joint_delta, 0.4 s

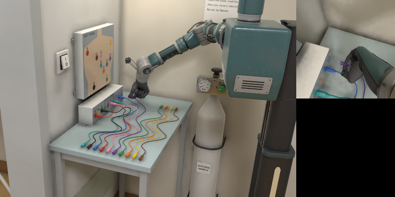R joints 62 75 -95 83 -124 55 -35, 494 -531 27, 45 19 -87, -29 -89 -35, 1, tips 17 34 106, 19 55 108, 7 45 62, -10 43 55, -22 42 51. Torso joints 751. Base. Camera 222 1074 656, 11 -93 -36, -99 -13 4

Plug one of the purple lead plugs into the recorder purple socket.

R553459471418587528368499t501507497i501492495m500500500r500500500l500500500 T499 B500500500
